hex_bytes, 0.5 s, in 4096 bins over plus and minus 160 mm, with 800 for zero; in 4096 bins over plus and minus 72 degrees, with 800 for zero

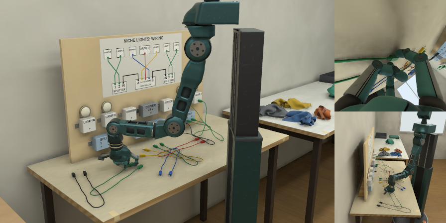R -186 727 1600, 32 76 56, 38 -65 66, 35, tips 0 30 107, 20 12 152, -21 12 152. Base. Camera 735, 0 28 96, 100 1 0

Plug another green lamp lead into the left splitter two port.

800800800800800800F418008008006FE76E7758FB76B779800800800
